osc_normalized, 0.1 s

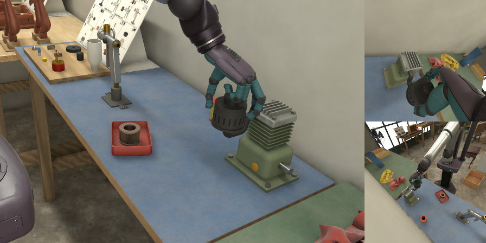R 557 -95 167, -1 0 -100, 54 -84 -1, 76, tips 15 1 125, 24 92 126, 7 92 126, -10 40 66, -22 39 60. Camera 11 -554 507, 59 65 -48, 77 -63 8

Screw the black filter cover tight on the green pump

[0.000, 0.000, 0.000, -0.009, -0.002, 0.175, -0.58, 0.000, 0.000, 0.000, 0.000, 0.000, 0.000, 0.000, 0.000, 0.000, 0.000, 0.000, 0.000, 0.000, 0.000, 0.000]
